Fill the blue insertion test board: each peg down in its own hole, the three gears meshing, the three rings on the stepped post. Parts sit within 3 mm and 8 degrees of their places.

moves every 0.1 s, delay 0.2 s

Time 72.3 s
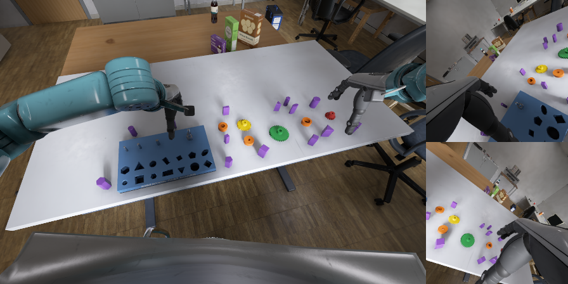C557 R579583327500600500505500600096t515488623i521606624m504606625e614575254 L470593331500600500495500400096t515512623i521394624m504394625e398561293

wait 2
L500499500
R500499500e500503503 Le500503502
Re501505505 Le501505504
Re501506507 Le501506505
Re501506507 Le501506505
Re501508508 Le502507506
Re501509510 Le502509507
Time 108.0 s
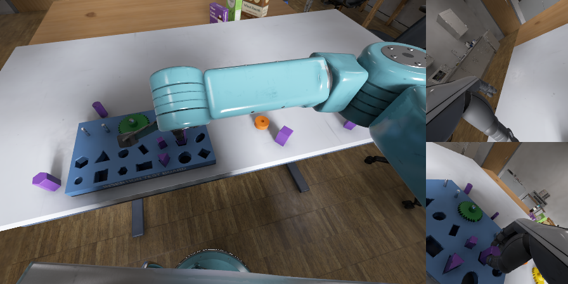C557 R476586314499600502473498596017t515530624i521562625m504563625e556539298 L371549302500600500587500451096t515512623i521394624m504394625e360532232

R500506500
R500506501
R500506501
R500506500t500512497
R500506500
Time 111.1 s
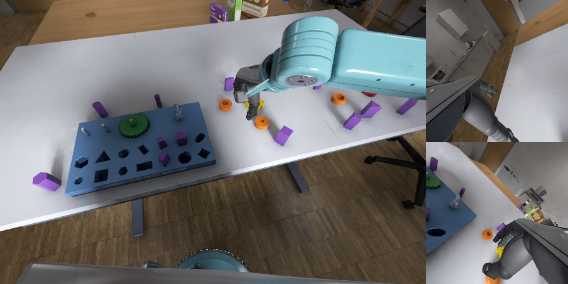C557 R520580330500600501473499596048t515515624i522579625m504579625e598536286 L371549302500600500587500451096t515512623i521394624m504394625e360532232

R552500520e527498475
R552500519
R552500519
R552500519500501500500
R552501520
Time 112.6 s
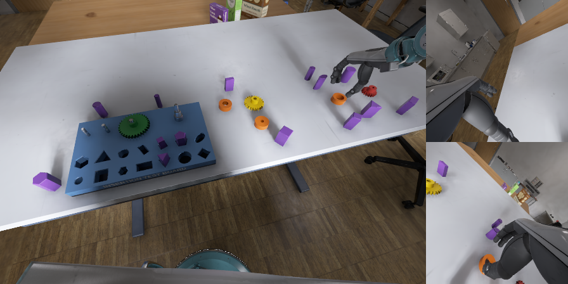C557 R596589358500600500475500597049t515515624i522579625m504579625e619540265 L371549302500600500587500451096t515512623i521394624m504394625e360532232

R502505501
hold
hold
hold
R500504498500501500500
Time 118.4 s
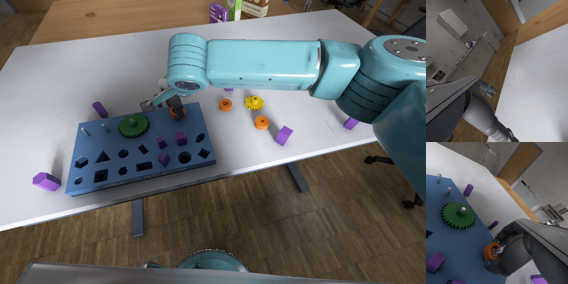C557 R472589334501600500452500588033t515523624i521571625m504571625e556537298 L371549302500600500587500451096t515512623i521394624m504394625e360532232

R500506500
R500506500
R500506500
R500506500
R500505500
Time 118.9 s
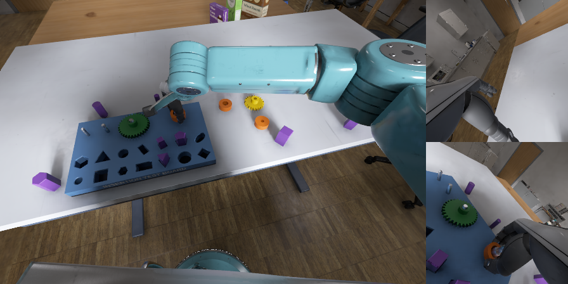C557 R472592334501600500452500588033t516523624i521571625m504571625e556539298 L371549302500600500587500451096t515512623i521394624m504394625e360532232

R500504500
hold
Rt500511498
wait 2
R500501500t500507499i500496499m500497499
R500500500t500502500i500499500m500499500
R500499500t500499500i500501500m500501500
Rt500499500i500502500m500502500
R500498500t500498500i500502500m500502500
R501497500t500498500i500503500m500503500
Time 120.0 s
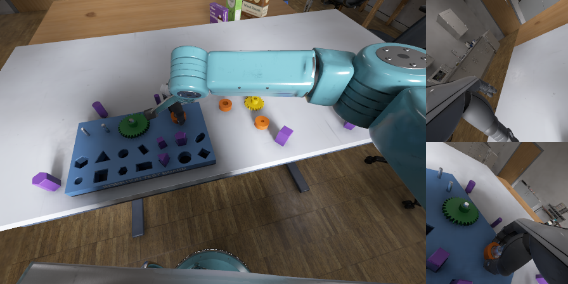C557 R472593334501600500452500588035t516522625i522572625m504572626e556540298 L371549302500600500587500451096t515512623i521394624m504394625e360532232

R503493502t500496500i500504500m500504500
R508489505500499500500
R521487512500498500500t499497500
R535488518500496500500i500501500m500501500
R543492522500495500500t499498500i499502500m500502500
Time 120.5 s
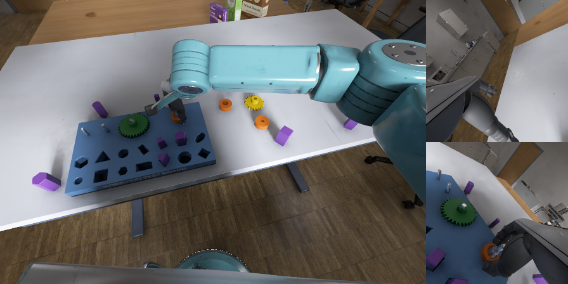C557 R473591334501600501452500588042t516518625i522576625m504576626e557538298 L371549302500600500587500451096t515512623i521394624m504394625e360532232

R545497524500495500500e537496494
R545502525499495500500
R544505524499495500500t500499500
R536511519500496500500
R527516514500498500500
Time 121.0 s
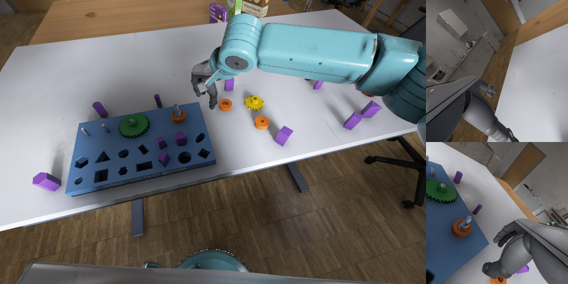C557 R494588346501600501444500583048t515515625i521578625m504579626e575537296 L371549302500600500587500451096t515512623i521394624m504394625e360532232

R515516508500499500500
R507512504
R502507501
hold
hold
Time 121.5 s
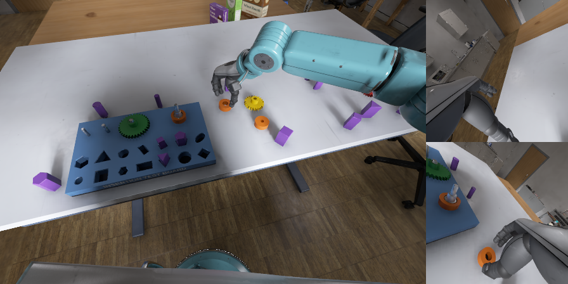C557 R507594352500600500441500581049t515515625i521578625m504579626e582541293 L371549302500600500587500451096t515512623i521394624m504394625e360532232

hold
R500506500
R500512500500499500500t500503500i500497500m500497500
R500514500t500506500i500495500m500494500
R500512500
R500508501t500505500i500495500m500494500
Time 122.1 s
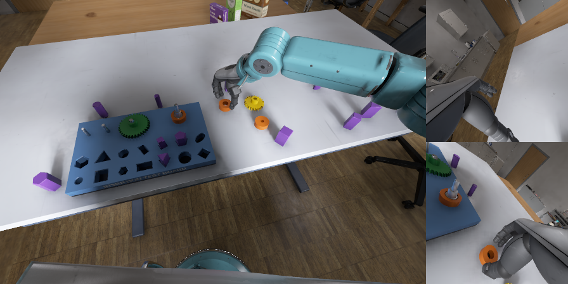C557 R507597352500600500441500580048t515515625i521578625m504578626e582543293 L371549302500600500587500451096t515512623i521394624m504394625e360532232

Rt500504500i500495500m500495500
R500501500i500499500m500499500
Rt501509498i500496499m500498499
Rt501515496i500492498m500496498
hold
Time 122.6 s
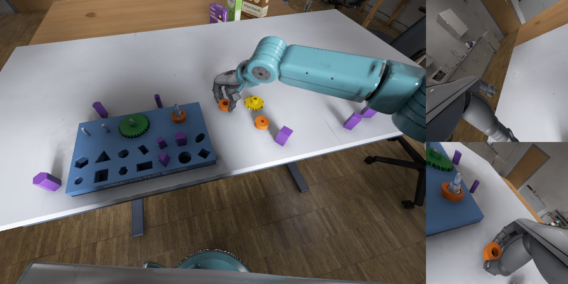C557 R507601352500600500440500580036t515521625i521572626m504572626e582545293 L371549302500600500587500451096t515512623i521394624m504394625e360532232

Rt501515497i500489498m500494498
R500494500
R499483499e501488502
R495469498e500480503
R490457495t501514497i499491498
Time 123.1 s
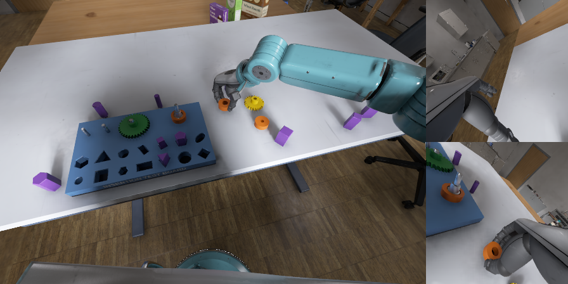C557 R507599352500600500440500580033t515523624i521571625m504571625e582544293 L371549302500600500587500451096t515512623i521394624m504394625e360532232

R482452491t501513497
R474455486t500512497i500492498m500496499
R465465482499500500500
R459478479t500511498e472483506
R455491476t501512498m501496499
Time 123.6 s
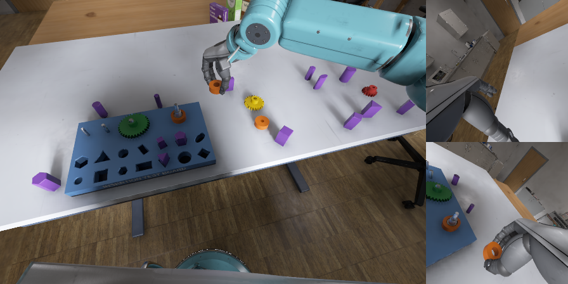C557 R498577347500600500440500580033t515522624i521571625m504571625e579533295 L371549302500600500587500451096t515512623i521394624m504394625e360532232

R453503475
R458513478
R468520483t501514497i499492498
R481521489i499491498m500495499
R491517495t502514497
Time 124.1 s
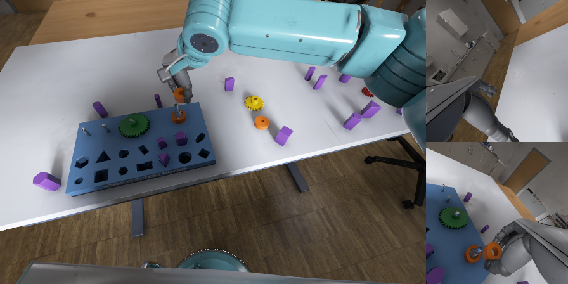C557 R477576337500600500440501580033t515522624i522571625m504571625e562530298 L371549302500600500587500451096t515512623i521394624m504394625e361532232

R498511499
Ri499492498m500496499
hold
hold
R500500500t501513498
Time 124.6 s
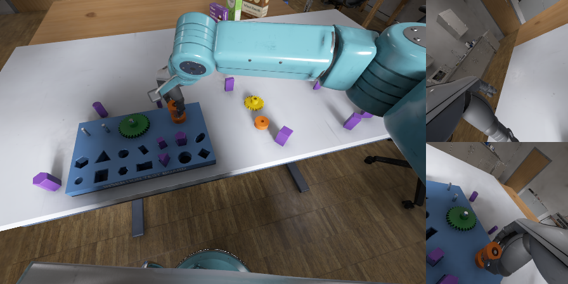C557 R472584334500600500441500580033t516522624i521571625m504570625e558534298 L371549302500600500587500451096t515512623i521394624m504394625e360532232

R501502500501501500500
R501503500
R501503500t501512497i500492499
R500503500i500493499
R500505500t500511498m501497499
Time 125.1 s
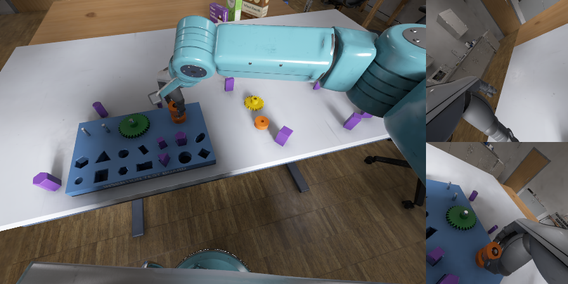C557 R472584334500600501441500581033t516522625i521571625m504570625e558534298 L371549302500600500587500451096t515512623i521394624m504394625e360532232

R500506500t500510498
R500506500e500499500
R500506500
R500505500
R500505500
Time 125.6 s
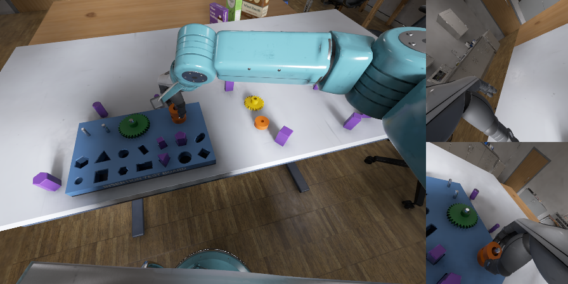C557 R472587334500600501441500581033t515522624i521571625m505571625e558535298 L371549302500600500587500451096t515512623i521394624m504394625e360532232

R500506500
R500506500
hold
hold
Rt500508499i500495499
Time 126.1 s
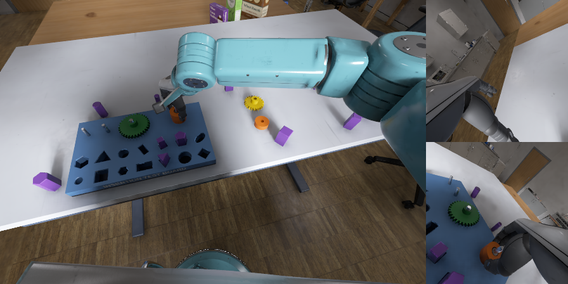C557 R472590334500600501441500581033t515522624i521571625m505571625e558537298 L371549302500600500587500451096t515512623i521394624m504394625e360532232

R500500500t500502500i500498500m500499500
R500499500t500499500i500501500m500501500
R500498500t500499500i500502500m500502500
R500498500t500498500i500502500m500502500
R501496500t500498500i500502500m500503500
R504489500t500496500i500504500m500505500
R509480500t500498500i500502500m500502500
R523472500t500496500i500504500m500504500
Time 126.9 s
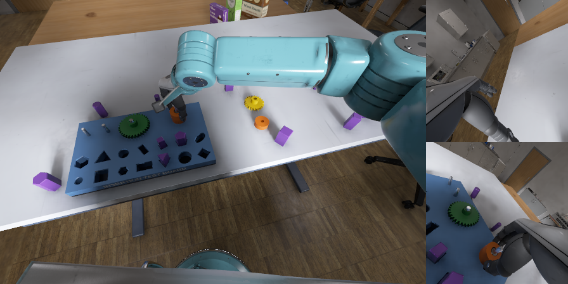C557 R472589334500600501441500581039t515519625i521574626m504573625e558536298 L371549302500600500587500451096t515512623i521394624m504394625e360532232

R538469500
R549473500e546484492
R555481500e550488488
R558490500e551496484
R559497501e551501480
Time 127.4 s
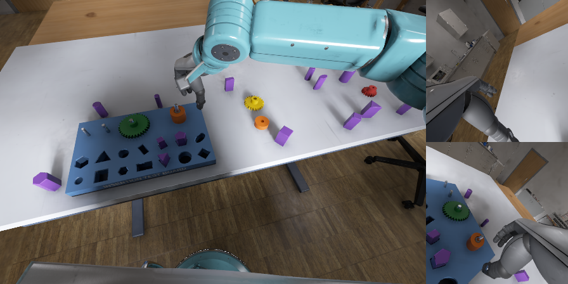C557 R487576334500600501441499581048t515515625i521579626m504579625e573529297 L371549302500600500587500451096t515512623i521394624m504394625e360532232

R558506501e548505477
R556514500499499499500e545509474
R552525500e539514474
R546532500e533516475
R535537500
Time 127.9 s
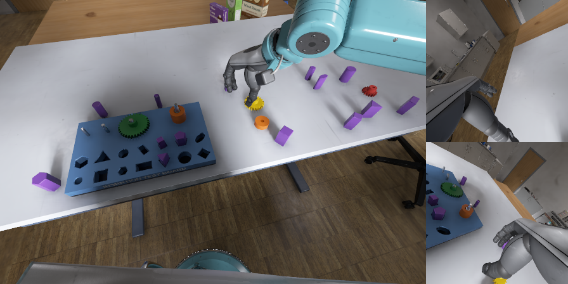C557 R514574334500600501441499581049t515515625i521579626m504579625e599530285 L371549302500600500587500451096t515512623i521394624m504394625e360532232

R523535501
R511528500
R505519500
R501509500
hold
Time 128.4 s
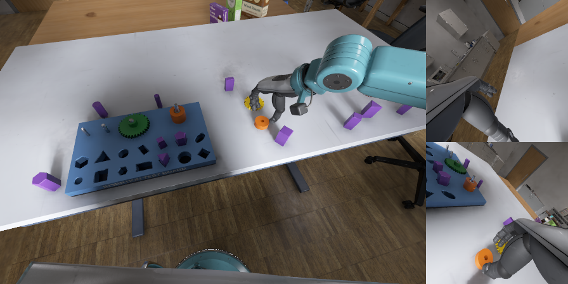C557 R533592334501600500441500580049t515515625i521579626m504579625e609538276 L371549302500600500587500451096t515512623i521394624m504394625e360532232

hold
R499506500500500501500
R499511499t500504500i500497500m500497500
R500514499t500507500i500495500m500495500
R500513500i500495500m500495500
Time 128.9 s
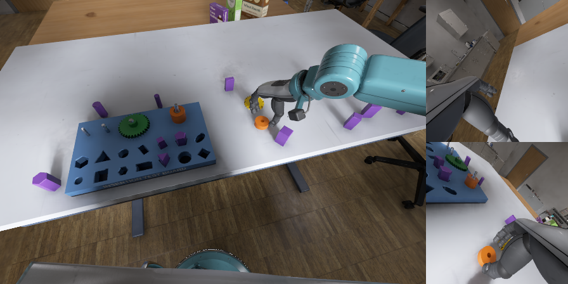C557 R533595334501600500441500580049t515515625i521579626m504579625e609540276 L371549302500600500587500451096t515512623i521394624m504394625e360532232

R500508500t500505500i500494500m500495500
R500504500t500501500i500498500m500498500
Rt501506499i500496499m500498499
Rt501513497i499493498m500497499
Rt501518496i499490498m500495499
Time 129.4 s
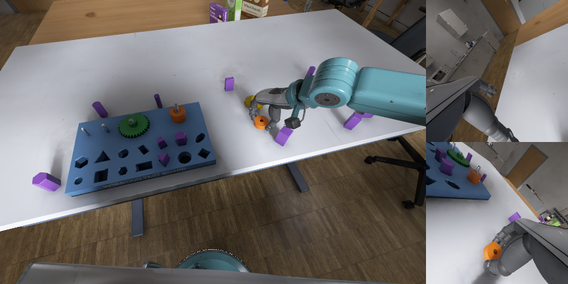C557 R533600333500600500441500580037t515521625i521573626m504573626e609543276 L371549302500600500587500451096t515512623i521394624m504394625e360532232

Ri499490498m500495499
Rt501517496i500488498m500493499
R499494500i500487497m500493498
R497483500i500488497
R491470500t501516496m500494498e496483506
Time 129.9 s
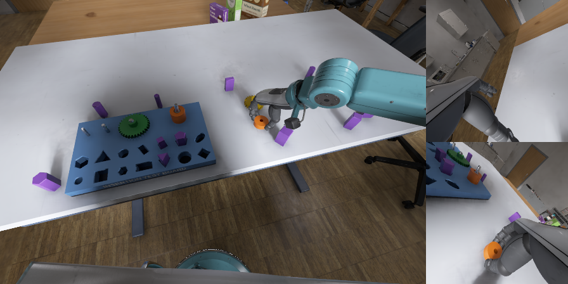C557 R533600333500600500441500580033t515524624i521572625m504572625e609543276 L371549302500600500587500451096t515512623i521394624m504394625e360532232

R481460500t501515497i499490498m500495499
R471458500t501514497i499491498
R461463500m501496499
R454471500t501513497i500492498
R449479500e460486525
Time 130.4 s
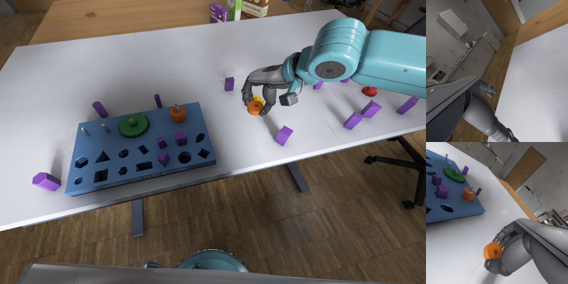C557 R524583334500600500441500580033t515523624i521571625m504571625e605535280 L371549302500600500587500451096t515512623i521394624m504394625e360532232

R446488500m500496499e456489524
R445495500t501512498i499492499e454494521
R445500500e452499518
R445501500e449499515
R448502499t501512497e452500511
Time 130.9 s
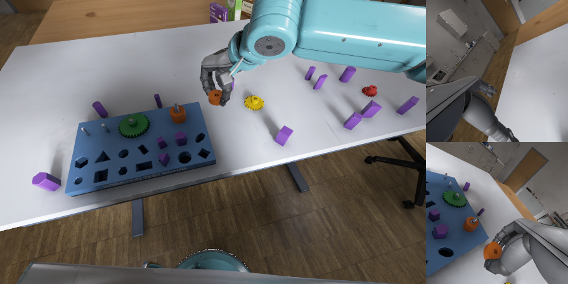C557 R499576334500600500441500580033t515523624i521572625m504572625e584529293 L371549302500600500587500451096t515512623i521394624m504394625e360532232

R455503499e459501506
R467504499t501510498i500493499m500497499
R479505499
R489504500
hold
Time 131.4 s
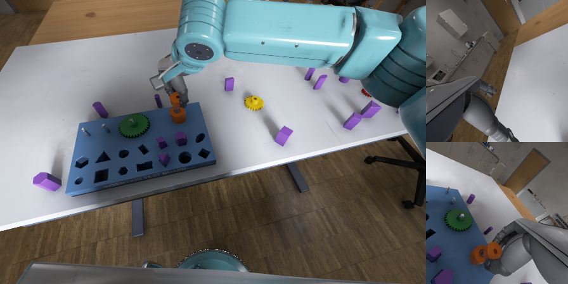C557 R474577334500600500441500580034t515523624i521572626m504572625e561530298 L371549302500600500587500451096t515512623i521394624m504394625e361532232

hold
hold
R500501500500500501500
R501502501
R502503501501500501500
hold
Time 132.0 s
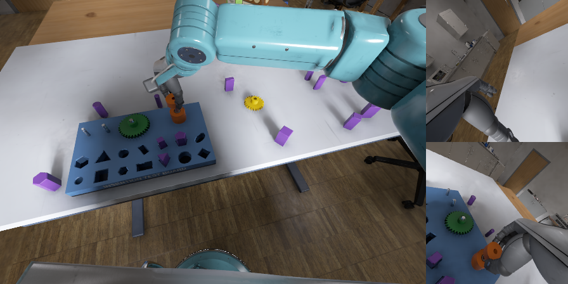C557 R472578334500600500441500580034t515523624i521572626m504572625e559531298 L371549302500600500587500451096t515512623i521394624m504394625e360532232

R500503500
R500504500
R500506500
R500506500
R500506500
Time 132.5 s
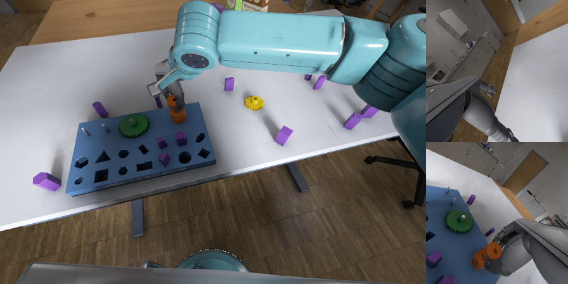C557 R472580334499600501441498580034t515523624i521572626m504572625e559532298 L371549302500600500587500451096t515512623i521394624m504394625e360532232

R500506500
R500506500
R500506500
R500506500
R500506500
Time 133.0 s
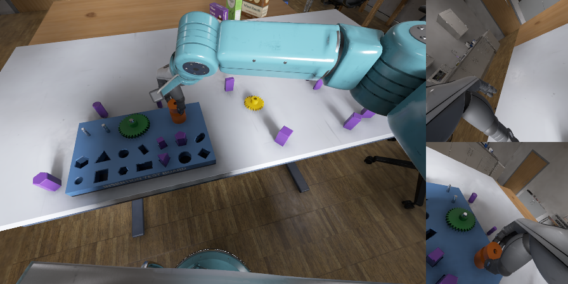C557 R472583334499600501441498580034t515523624i521571626m504572625e559534298 L371549302500600500587500451096t515512623i521394624m504394625e360532232

R500506500
R500505500
hold
hold
R500501500t500505499i500497499m500498499
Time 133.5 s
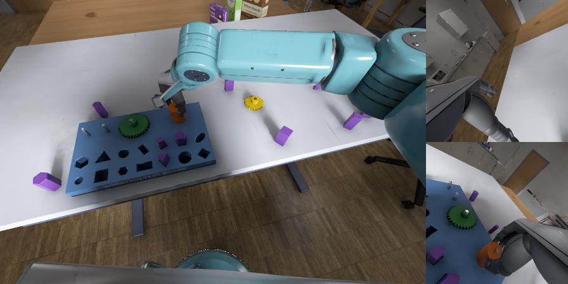C557 R472586334499600501441498580034t515523624i521571626m504572625e559536298 L371549302500600500587500451096t515512623i521394624m504394625e360532232

R500500500t500499500i500499500m500499500
R500499500i500501500m500501500
Rt500499500i500502500m500502500
R500498500t500498500i500503500m500503500
R500497500t500497500i500503500m500503500
R503491500500501500500t500496500i500504500m500504500
R510485500500503500500t500501500i500499500m500499500
R525480500500507500500t500502500e520485499
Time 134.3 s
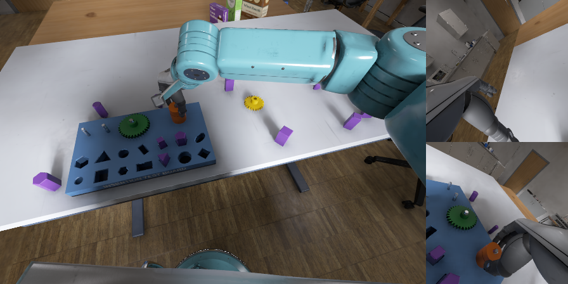C557 R472585334499600501441498580040t515519624i521575626m504575625e559535298 L371549302500600500587500451096t515512623i521394624m504394625e360532232

R540479500500511500500e533484496
R551485500499514500500e540488493
R555491499499515500500e543493490
R557497499499516499500e543497488
R558499500499516499500t500502500i500496500m500497500e542498485
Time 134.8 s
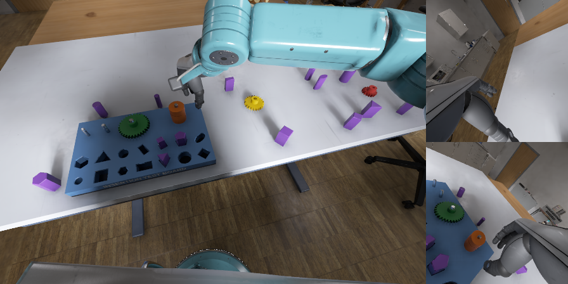C557 R487576334498600501453498588039t515520624i521574626m504574625e572529297 L371549302500600500587500451096t515512623i521394624m504394625e360532232

R558500500499516499500i500497500m500499500e540499483
R557500499500515499500t501509498i499494498m500497499e540500480
R557501499500515499500t500501500i500498500m500499500e538500478
R557501499499516500500t500505499i500495499m500497499e536500476
R557501499499516500500t499499501i500501501m500499501e534501474
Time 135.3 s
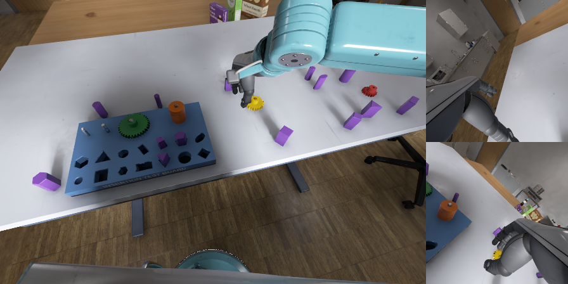C557 R517575333499600501479499598033t515523624i521570625m504572625e594528288 L371549302500600500587500451096t515512623i521394624m504394625e360532232

R557500500499516499500t500503500i500498500m500499500e532500473
R557500500499515499500t500498501i500502501
R557500499499515499500
R557500499500516499500i500502500
R557500499500516500500t500499500
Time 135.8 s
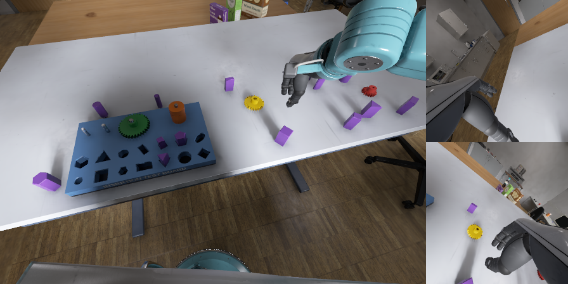C557 R544575333499600501505499600027t515526624i521567625m504570625e612529274 L371549302500600500587500451096t515512623i521394624m504394625e360532232

R557501499500516500500e520500470
R557503500499515500500
R555507500499515499500
R552513499500514499500
R543520499500512499500
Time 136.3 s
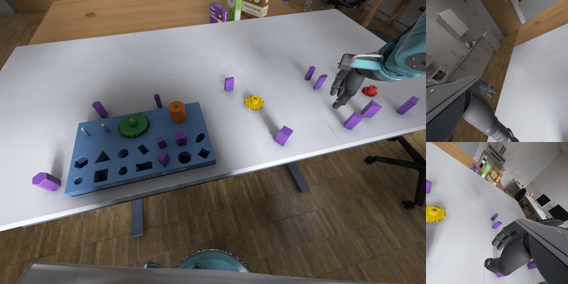C557 R577576332499600500535500594030t515524625i521569625m504570625e623530258 L371549302500600500587500451096t515512623i521394624m504394625e360532232

R532523499500509500500
R518521500500505500500
R508515500
R502508500
hold
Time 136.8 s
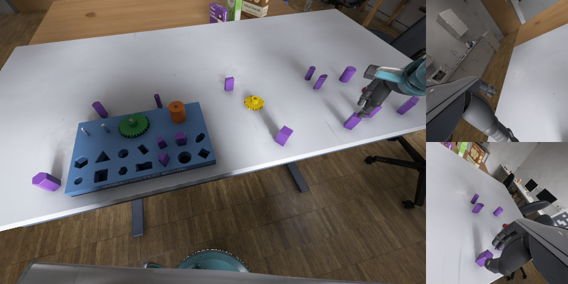C557 R596584331499600500552501586030t515524625i521570625m504570625e627534250 L371549302500600500587500451096t515512623i521394624m504394625e360532232

hold
R501506500500501500500
R501512501t500503500i500497500m500498500
R501515501t500506500i500495500m500492500
R500512501i500495500m500494501
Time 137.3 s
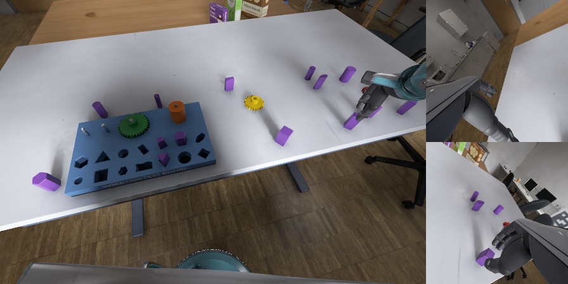C557 R598588331500600500553500585030t515524625i521570625m504570625e627535250 L371549302500600500587500451096t515512623i521394624m504394625e360532232

R500508500t500505500i500495500m500496500
R500504500500500499500t500505500i500495500m500496500
Rt500506498i500496499m500497499
Rt501513496i499492497m500496498
Rt502518494i499490496m501495497
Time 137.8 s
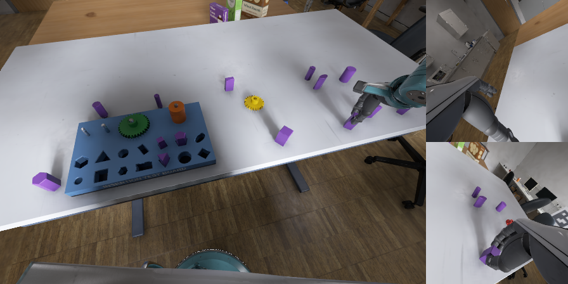C557 R598593332500600500553500585019t515529625i521564626m504563626e627536250 L371549302500600500587500451096t515512623i521394624m504394625e360532232

hold
Rt501518494i500489496m500494498
R498495499m500494498
R495485498e501492499
R485476496
R470473493
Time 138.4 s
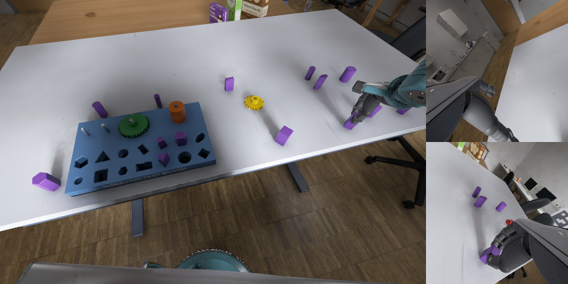C557 R597592331500600500553500585017t515531624i521563625m504563625e627536250 L371549302500600500587500451096t515512623i521394624m504394625e360532232

R458476491
R452481488500499500500
R449487487
R448492487e481493532
R447495487499499500500e476493535
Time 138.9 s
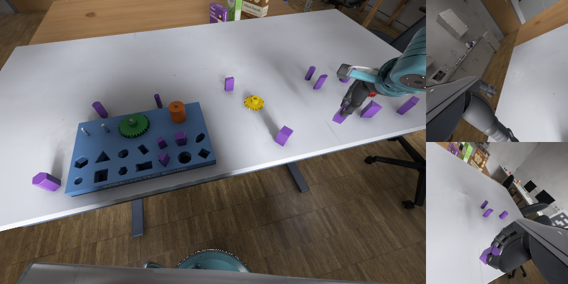C557 R579580327500600500552499585017t515531624i521563625m504563625e624532257 L371549302500600500587500451096t515512623i521394624m504394625e360532232

R447497487e471495537
R446499487e467498538
R446500488500499501500e463492536
R446500487e458480533
R447500486500499500500e453470530
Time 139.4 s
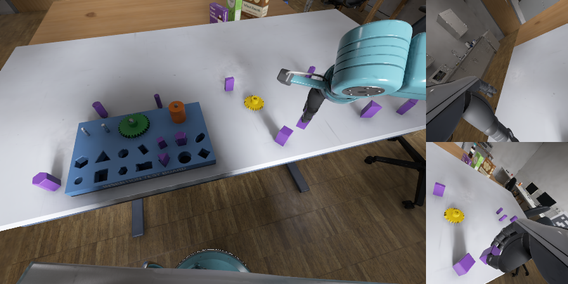C557 R551578320500600500552500586017t515531624i521563625m504563625e610530276 L371549302500600500587500451096t515512623i521394624m504394625e360532232

R447500487499499500500e449465525
R447500487499499500500e445470521
R448500487500499500500e442475516
R448502487e443486513
R448503487500499501500e446496510
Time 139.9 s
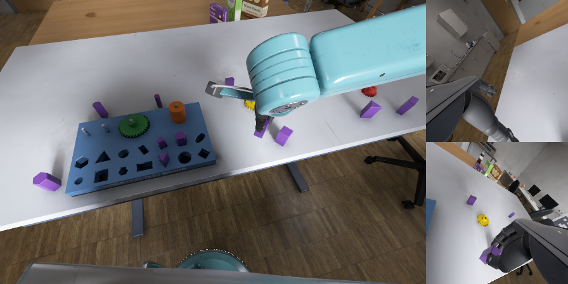C557 R526578314500600500550500586017t515531624i521563625m504563625e584516291 L371549302500600500587500451096t515512623i521394624m504394625e360532232

R448505487e446502507
R452507488e450506504
R459509490500499500500e460518504
R471510492t503517494e473525504
R483510495500499501500e486522503
